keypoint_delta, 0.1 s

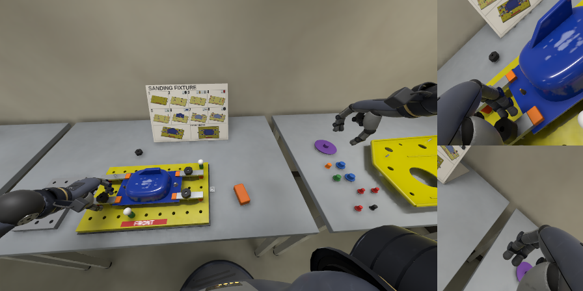R 381 297 333, 0 100 0, -15 0 99, 44, tips 15 17 124, 24 77 125, 6 76 125, -10 40 66, -21 39 60. L -404 512 227, 0 100 0, -2 0 -100, 42, tips 15 -19 124, 24 -74 125, 6 -79 126, -10 -40 66, -21 -39 59. Base. Head -14 46. Camera 599, 0 72 69, 100 0 0

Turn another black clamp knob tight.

R500500499499500506501499497t500499500i500500500m500501500r500499499l500500500 L500501499500500503500500494t500500500i500500500m500507499r500500500l500500500 B500500500 E501500
